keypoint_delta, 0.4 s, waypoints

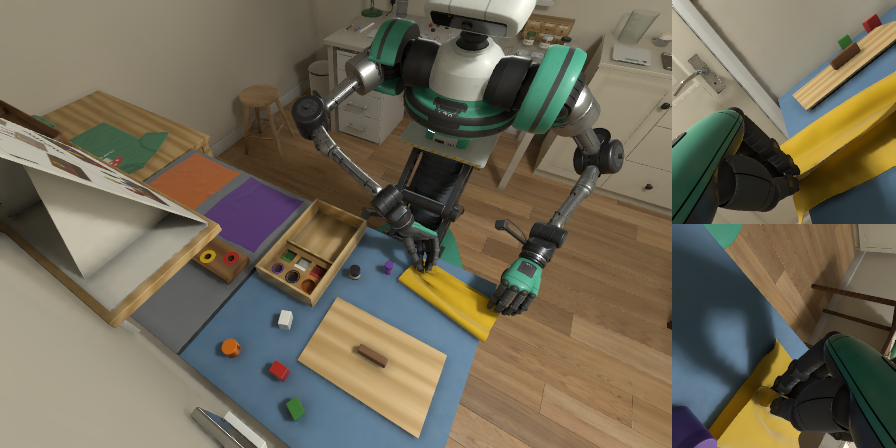R 212 722 441, 16 66 -73, 78 37 51, 0, tips 14 43 125, 22 52 126, 4 52 126, -13 47 122, -28 48 110. L 376 728 329, -35 85 -39, 55 52 65, 0, tips 15 -41 125, 21 -51 126, 4 -48 126, -13 -47 121, -28 -49 109. Base. Camera 1534, -2 77 64, 100 3 0

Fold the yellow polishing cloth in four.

R516506516484498496486499494t502510497i498493498m500497498l500500500 L500500500t501490496i500506497m500503499 B500500500
